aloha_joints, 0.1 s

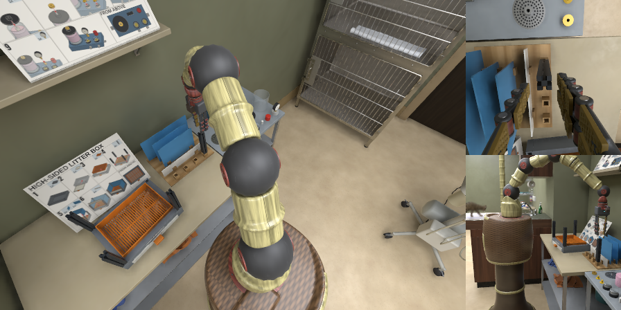R joints 29 33 27 71 0 48 -116, 628 -330 263, 1 0 -100, -100 6 -1, 41. Torso joints 344. Base. Camera 26 132 1075, 37 -44 -82, -76 -65 0
[0.508, 0.582, 0.470, 1.244, 0.007, 0.836, -2.019, 0.31, 0.344, 0.000, 0.000, 0.000]

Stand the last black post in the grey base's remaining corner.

[0.505, 0.595, 0.479, 1.244, 0.007, 0.814, -2.016, 0.31, 0.344, 0.000, 0.000, 0.000]
